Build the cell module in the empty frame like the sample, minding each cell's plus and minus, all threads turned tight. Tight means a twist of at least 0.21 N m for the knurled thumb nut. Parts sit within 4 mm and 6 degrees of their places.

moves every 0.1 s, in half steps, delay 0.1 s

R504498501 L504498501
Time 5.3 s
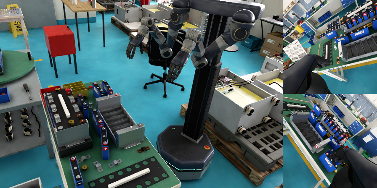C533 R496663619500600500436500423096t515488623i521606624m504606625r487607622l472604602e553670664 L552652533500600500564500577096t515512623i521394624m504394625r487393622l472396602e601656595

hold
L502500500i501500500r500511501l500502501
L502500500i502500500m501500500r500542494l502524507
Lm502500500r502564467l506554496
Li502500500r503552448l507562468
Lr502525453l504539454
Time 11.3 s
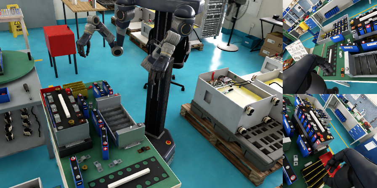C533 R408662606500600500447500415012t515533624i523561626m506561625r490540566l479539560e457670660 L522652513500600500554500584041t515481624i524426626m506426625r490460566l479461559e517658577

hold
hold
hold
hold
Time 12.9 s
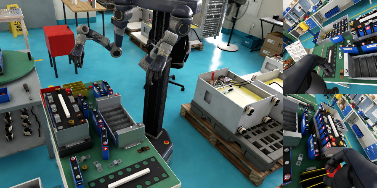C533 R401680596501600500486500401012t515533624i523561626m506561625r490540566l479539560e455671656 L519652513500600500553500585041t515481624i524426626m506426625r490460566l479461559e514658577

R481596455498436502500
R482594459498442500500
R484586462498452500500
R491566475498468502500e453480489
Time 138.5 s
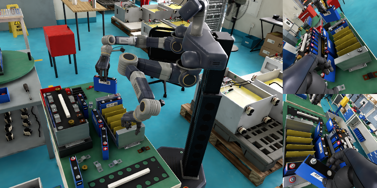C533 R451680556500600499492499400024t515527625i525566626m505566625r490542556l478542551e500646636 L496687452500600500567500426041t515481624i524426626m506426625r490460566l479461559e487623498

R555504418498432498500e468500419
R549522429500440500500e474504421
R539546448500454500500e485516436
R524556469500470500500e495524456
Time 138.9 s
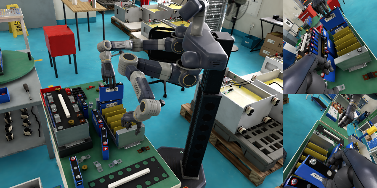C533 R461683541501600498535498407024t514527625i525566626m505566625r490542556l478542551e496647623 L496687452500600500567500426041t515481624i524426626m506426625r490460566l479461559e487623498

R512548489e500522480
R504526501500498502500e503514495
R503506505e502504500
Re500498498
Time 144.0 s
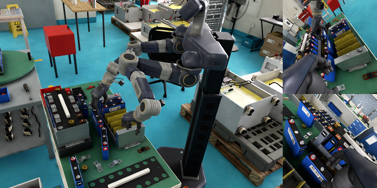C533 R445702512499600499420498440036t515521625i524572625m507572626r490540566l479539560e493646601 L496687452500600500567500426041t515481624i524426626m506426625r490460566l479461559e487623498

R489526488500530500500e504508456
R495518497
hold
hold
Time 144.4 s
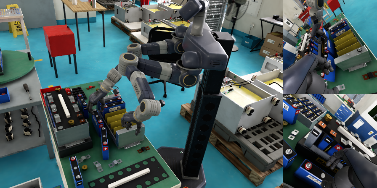C533 R442707509499600499410499456036t515521625i524572625m507572626r490540566l479539560e493647596 L496687452500600500567500426041t515481624i524426626m506426625r490460566l479461559e487623499

hold
hold
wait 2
R502500502500502500500
hold
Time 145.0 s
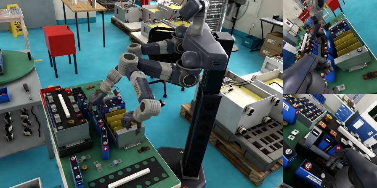C533 R443707509499600499410499456036t515521625i524572625m507572626r490540566l479539560e493647596 L496687452500600500567500426041t515481624i524426626m506426625r490460566l479461559e487623498

hold
R503498504
hold
R503510504t500497500i500503501m500503500
R501532504
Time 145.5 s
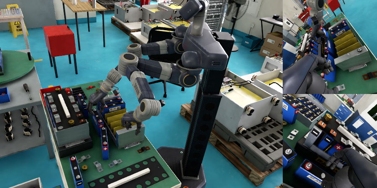C533 R443708509499600499410499456037t515521625i524573625m507573626r490540566l479539560e494648596 L496687452500600500567500426041t515481624i524426626m506426625r490460566l479461559e487623499

R501544504500498500500
R501540504i500501500
R502528502
hold
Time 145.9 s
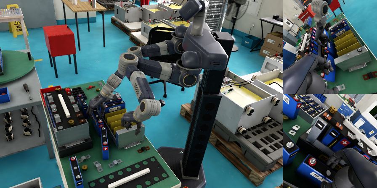C533 R442716509499600500410499456041t515519625i524575626m507575626r490540566l479539560e495652595 L496687452500600500567500426041t515481624i524426626m506426625r490460566l479461559e487623499

R502500502
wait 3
Rt500505500i500494500m500495500
Rt500506500m500494500
Rt500506500i500494500m500494500
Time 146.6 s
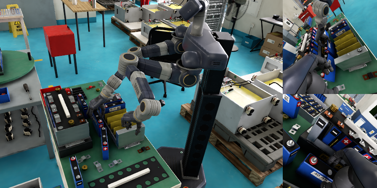C533 R442717509499600500410499456037t515521625i524573626m507573626r490540566l479539560e495653595 L496687452500600500567500426041t515481624i524426626m506426625r490460566l479461559e487623499

Rt500505500i500493500m500494500
Rt500505500i500494500m500494500
Rt500505500i500498500m500499500
Rt500512497i499493498m499494498r500500499l500500499
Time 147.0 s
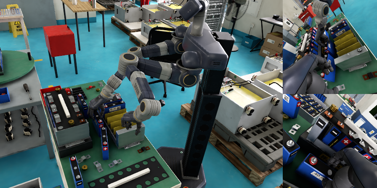C533 R442717509499600500410499456027t515525625i524567626m507567626r490540566l479539560e495653595 L496687452500600500567500426041t515481624i524426626m506426625r490460566l479461559e487623499

Rt502525492i498487496m499488495r500500497l500500497
R504496501t503534486i497481493m499483492l501500497
R502478502t503532486m499483492r500500497e496484501
R502456502t504533486i497480493m499481492r500500497l501501497
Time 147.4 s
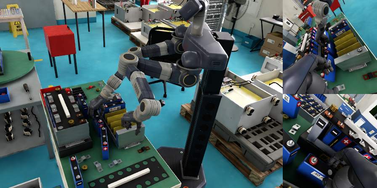C533 R443716509499600500410499456024t515528624i524567626m506567626r490540563l479539557e494652595 L496687452500600500567500426041t515481624i524426626m506426625r490460566l479461559e487623499

R500438502
R503434504r500500497
R504454501t503534486m499483493r500500497l500500498
hold
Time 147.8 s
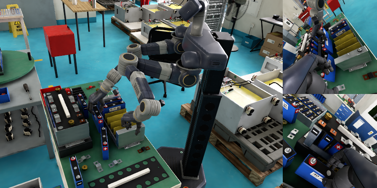C533 R442706509499600500410499456024t516527625i523566626m506566625r490540560l479540554e493647596 L496687452500600500567500426041t515481624i524426626m506426625r490460566l479461559e487623499

Rr500501497l500500498
hold
R502488502
R503466504r499501499l500501499
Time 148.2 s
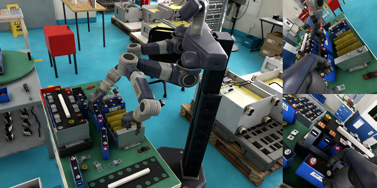C533 R442706509499600500410499456024t515527625i523566626m505566626r491541557l479540552e493647596 L496687452500600500567500426041t515481624i524426626m506426625r490460566l479461559e487623498

R505438503e494468499
R505406503500498502500e492452502
R509388504500492500500r500502499l500501499e493448507
R523406514500468500500e497470537
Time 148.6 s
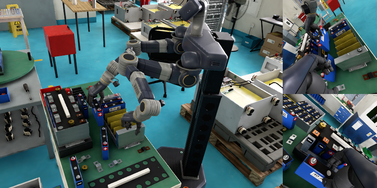C533 R443691509498600500411498454024t515527625i523566626m505566626r490541557l478541551e492641597 L496687452500600500567500426041t515481624i524426626m506426625r490460566l479461559e487623499

R538438525500440500500e500496561
R545472530498428500500e502516563
R545492530498428500500e504524550
R544498526498428498500e508532539
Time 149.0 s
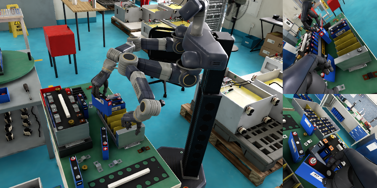C533 R451681515498600499445498417024t515527625i523566626m505566626r490543556l478541551e492640611 L496687452500600500567500426041t515481624i524426626m506426625r490460566l479461559e487623499

R546498526498426498500e507532525
R548498525498426500500e507532513
R546498528498426500500t502534486e504526501
R546498528500426498500e502518489
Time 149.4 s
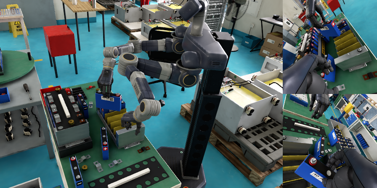C533 R461682521499600497498497400024t515527625i523566626m505566626r490543556l478541551e494647615 L496687452500600500567500426041t515481624i524426626m506426625r490460566l479461559e487623498

R544502526500428498500e500512482
R541518522500436498500e500512478
R534534520500448498500e502518481
R523540512500468500500e504520487
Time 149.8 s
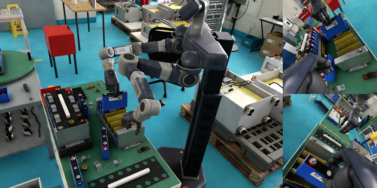C533 R469687526502600497545496411024t515527625i523566626m505566626r490543556l478541551e494651612 L496687452500600500567500426041t515481624i524426626m506426625r490460566l479461559e487623498

R511536506500486500500e502514491
R505520503
hold
hold
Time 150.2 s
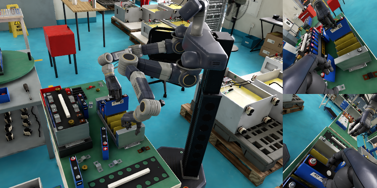C533 R470693526502600497550496414024t515527625i523566626m505566626r490543556l478541551e495653611 L496687452500600500567500426041t515481624i524426626m506426625r490460566l479461559e487623498

hold
hold
R505516503500502500500
R507542503
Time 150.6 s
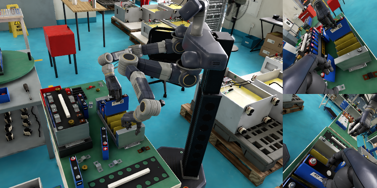C533 R470695526502600497549496413024t515527625i523566626m505566626r490543556l478541551e495654611 L496687452500600500567500426041t515481624i524426626m506426625r490460566l479461559e487623498

R505552503502502500500
R504548501
R504540501500502502500
R502532502e504512499
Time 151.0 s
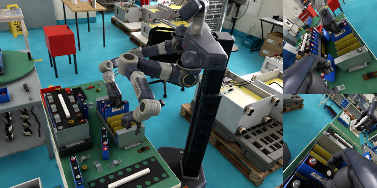C533 R470707526502600498548497412024t515527625i523566626m505566626r490543556l478541551e497661611 L496687452500600500567500426041t515481624i524426626m506426625r490460566l479461559e487623498

R503528504e504510497
R503526504e505512495
R504512501t502534486m500483492e504506497
Re500498498
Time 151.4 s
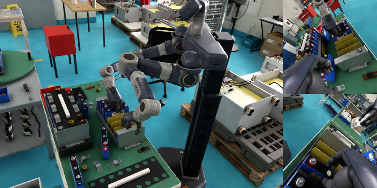C533 R470714526502600498548497412024t514527625i523566626m505566626r490543556l478541551e498663611 L496687452500600500567500426041t515481624i524426626m506426625r490460566l479461559e487623498

R502494502
hold
R502498502t501527491i499486496m500487495
Rt500509498i500495499m500495499
Rt500499500i500501500m500501500
Rt500498500i499502500m500502500
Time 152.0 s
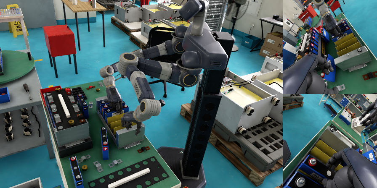C533 R470713526502600498548497412026t514525625i523566626m506567626r490543556l478541551e498663611 L496687452500600500567500426041t515481624i524426626m506426625r490460566l479461559e487623498

Rt500498500i499504500m500504500
Rt500497500i500504500m500504500
Rt500496500i501504500m500504500r500498504l500499504
R503500504t501496499m500502499r500499504l500499503
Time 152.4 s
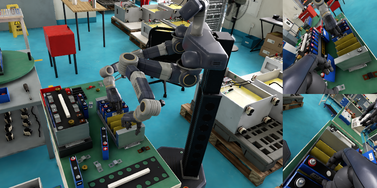C533 R470713526502600498548497412033t514523625i523571626m506571626r490543557l478541551e498663610 L496687452500600500567500426041t515481624i524426626m506426625r490460566l479461559e487623498

Rr500498507l501498506
Rm501500500l500500503
R501496504m501500500r500500504l500500503
R501480504r500500502l500500502
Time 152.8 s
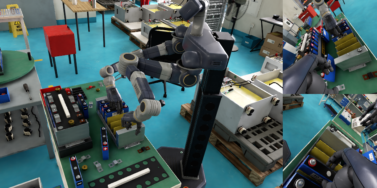C533 R470713526502600498548497412035t515522624i523572626m506572626r490541563l478540557e498663611 L496687452500600500567500426041t515481624i524426626m506426625r490460566l479461559e487623498

R497460505498504500500r500500502
R478442512498520500500t501498501
R453436521500538498500t500501501l501500501e491468528
R432454530500554498500r500500501e497474535
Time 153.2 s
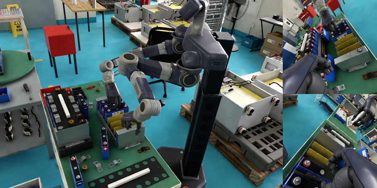C533 R466704528502600497538497408037t515519624i523572626m507572625r490541565l478540558e497660613 L496687452500600500567500426041t515481624i524426626m506426625r490460566l479461559e487623498

R419478534498566500500e503490536
R413494535498570500500l500499501e506496531
R413502535498570502500e505494526
R413504535498570502500e504492520
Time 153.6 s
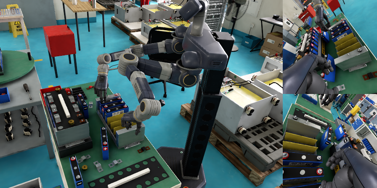C533 R445700536500600496483496402035t515521625i523572626m507572625r490541566l479539559e498656622 L496687452500600500567500426041t515481624i524426626m506426625r490460566l479461559e487623498

R415504535498570502500e500490510
R415504535498570502500e496486501
R415506535498570502500e492484489
R417510533500566502500e489482476
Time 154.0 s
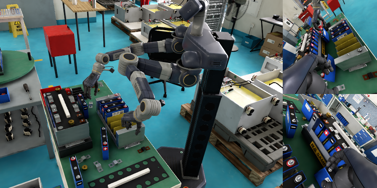C533 R428701542497600495440495420035t515521625i523572626m507572625r490541566l479539560e497654623 L496687452500600500567500426041t515481624i524426626m506426625r490460566l479461559e487623498

R424516529500562502500e489486467
R447522521501546504500e492494469
R470526512500526502500e497502476
R489520506500512502500
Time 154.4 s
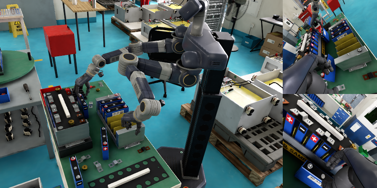C533 R413705548495600496414494450035t515521625i523572626m507572625r490541566l479539560e495651618 L496687452500600500567500426041t515481624i524426626m506426625r490460566l479461559e487623498

hold
hold
hold
R504520501t500497500i500503500m500504500
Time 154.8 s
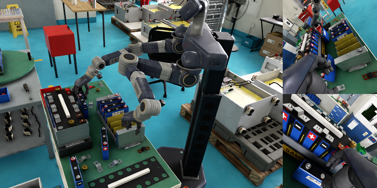C533 R412707548494600497412493453035t515521625i523572626m507572625r490541566l479539560e495651617 L496687452500600500567500426041t515481624i524426626m506426625r490460566l479461559e487623498

R504540501
R502542502
R502532502
R502518502
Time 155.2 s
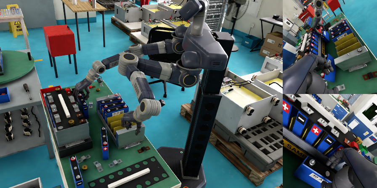C533 R412715548494600497412493453041t515519625i524575626m507576625r490541566l479539560e496656615 L496687452500600500567500426041t515481624i524426626m506426625r490460566l479461559e487623498

hold
R504498501
hold
Rt500506500i500495500m500496500
Rt500507500i500494500m500495500
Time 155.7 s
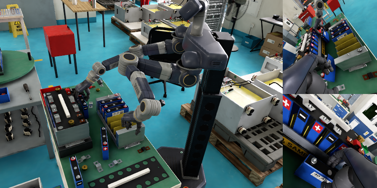C533 R412716548494600497412493453041t515519625i524575626m507576625r490541566l479539560e496656615 L496687452500600500567500426041t515481624i524426626m506426625r490460566l479461559e487623498

Ri500494500m500495500
Rt500506500i500494500m500495500
Rt500505500i500494500m500495500
Rt500502500i500498500m500495500
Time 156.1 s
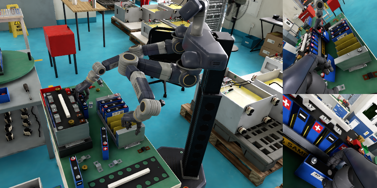C533 R412716548494600497412493453028t515526625i524568626m507569625r490541566l479539560e496656615 L496687452500600500567500426041t515481624i524426626m506426625r490460566l479461559e487623498

Rt500507498i500495498m500497499
Rt501520494i499489497m499492497r500500498l500501498
Rt503531488i498483495m499487494r500500497l501500497
Rt504535486i497481494m499485493l501501497
R502494502m499484493r500500497l501501497
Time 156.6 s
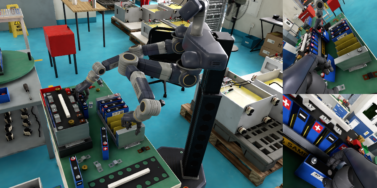C533 R412716548494600497412493453024t515528624i524567626m506567625r490541563l479539557e496656615 L496687452500600500567500426041t515481624i524426626m506426625r490460566l479461559e487623498

R502476502i497480493r500500497
R502456502l500500498
R502438500m500485494r500500497l500500498
R504432501e491468504
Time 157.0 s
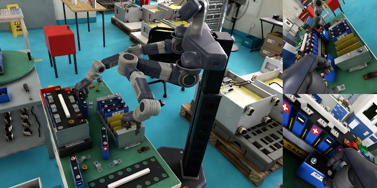C533 R412712548494600497412494453024t515528625i523567626m506567625r490541561l479540555e496655616 L496687452500600500567500426041t515481624i524426626m506426625r490460566l479461559e487623498

R504452501i498481494r500501497l500501498e494478501
Re497494496
hold
Rr499501498l500501498
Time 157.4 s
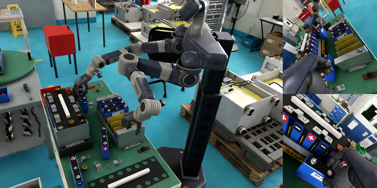C533 R412705548494600497412493453024t515528625i524566626m506567625r490541558l479541552e495651617 L496687452500600500567500426041t515481624i524426626m506426625r490460566l479461559e487623498

R504486501
R504466501
R504440501500498500500
R514410497500492500500e491458504
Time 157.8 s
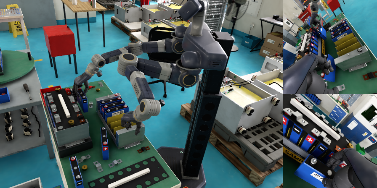C533 R412699548494600497412493452024t515528625i524566626m506567625r490542556l478542551e495649618 L496687452500600500567500426041t515481624i524426626m506426625r490460566l479461559e487623498

R529394490500484500500e494452513
R556404475500464500500e500466518
R584430459500442498500e503486518
R599458452500432498500e504508509
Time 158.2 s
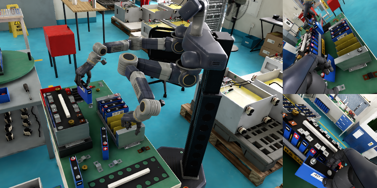C533 R420682544495600496424494435024t515528625i524566626m506567625r490542556l478542551e494642621 L496687452500600500567500426041t515481624i524426626m506426625r490460566l479461559e487623498

R604480449500430500500e505520503
R604492451500428500500e500522490
R602492449500428498500e498518478
R604494449500428498500e496516468
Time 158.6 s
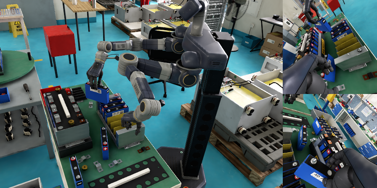C533 R445679531498600495475494403024t515528625i524566626m506567625r490542556l478542551e495646621 L496687452500600500567500426041t515481624i524426626m506426625r490460566l479461559e487623498

R606494448500428498500e493512456
R606500448500428498500e492508449
R600510450500430498500e495512442
R582534459502442498500e499520445
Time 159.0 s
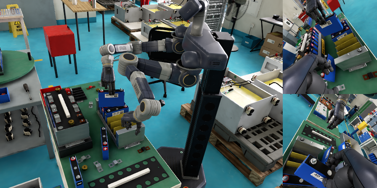C533 R465680521501600495523494403024t515528625i524566626m506567625r490542556l478542551e494648614 L496687452500600500567500426041t515481624i524426626m506426625r490460566l479461559e487623498

R560554472500460498500e502524461
R533556489500480500500
R512542500500494500500
R503520504
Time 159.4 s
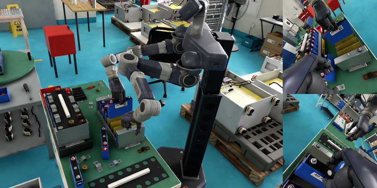C533 R476692516503600496547495412024t515528625i524566626m506567625r490542556l478542551e495654606 L496687452500600500567500426041t515481624i524426626m506426625r490460566l479461559e487623499

hold
hold
hold
hold
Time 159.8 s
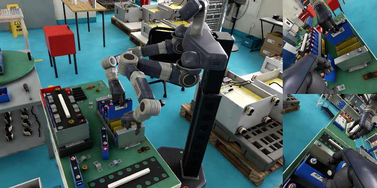C533 R476693515503600496547495412024t515528625i524566626m506567625r490542556l478542551e495655606 L496687452500600500567500426041t515481624i524426626m506426625r490460566l479461559e487623498

hold
R503492504
hold
R503492504
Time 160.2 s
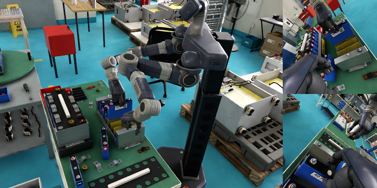C533 R476693516503600496547495412024t515528625i524566626m506567625r490542556l478542551e495655606 L496687452500600500567500426041t515481624i524426626m506426625r490460566l479461559e487623498

hold
hold
R504516501
R506540501498500502500
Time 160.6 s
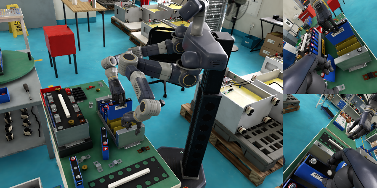C533 R476695516503600496547495412024t515528625i524566626m506567625r490542556l478542551e495656606 L496687452500600500567500426041t515481624i524426626m506426625r490460566l479461559e487623498

R506552501
R504550501e508522498
R504544501e508518498
R505534503e505514497
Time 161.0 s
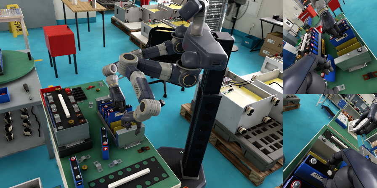C533 R476707515502600495547495412024t515528625i524566626m506567625r490542556l478542551e497661606 L496687452500600500567500426041t515481624i524426626m506426625r490460566l479461559e487623498

R502528502e505512497
R502524502e505512495
R502512502e504506497
R504498501e502500498
